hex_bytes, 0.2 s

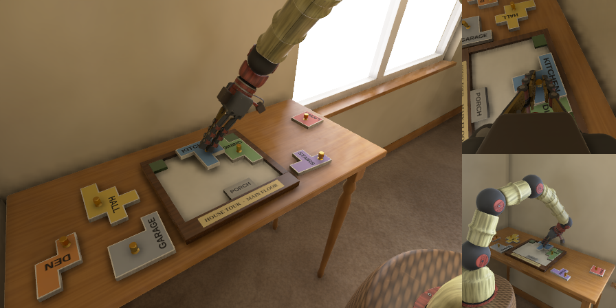R -79 458 657, -57 80 -19, -32 0 95, 15. Camera 526, -1 61 79, 100 2 0

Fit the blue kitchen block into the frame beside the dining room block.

7E27FA82B800800800FF6
